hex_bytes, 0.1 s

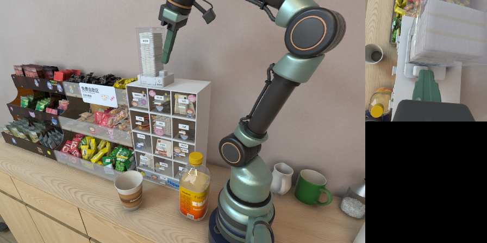R -51 68 579, -29 90 33, 39 -20 90, 0. Camera 1389, 0 43 90, 100 0 0

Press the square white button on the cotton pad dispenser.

800800800800800800FFF
